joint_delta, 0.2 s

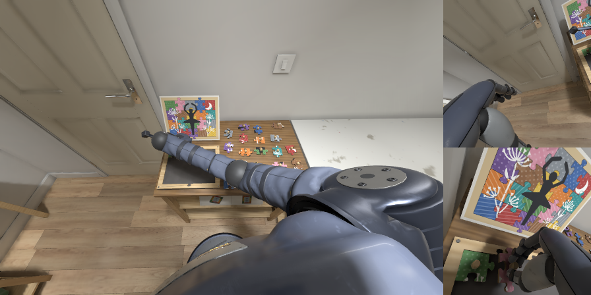R joints 39 -5 -43 62 -15 -92 86, 612 -49 61, 1 1 -100, 67 -74 0, 8, tips 15 35 124, 23 57 126, 7 59 125, -10 40 65, -22 39 58. L joints 48 117 -36 143 89 -55 42, 351 357 385, 0 0 -100, -100 0 0, 96, tips 15 12 123, 21 -106 124, 4 -106 125, -13 -107 122, -28 -104 102. Torso joints 796. Base. Head -26 54. Camera 116 -30 698, 53 -26 -81, -44 -90 0

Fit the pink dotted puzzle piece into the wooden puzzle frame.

R530487469434530524544499t499501499i500500500m499499500r500500501l500500500 L501501499501501501500500 B500500500
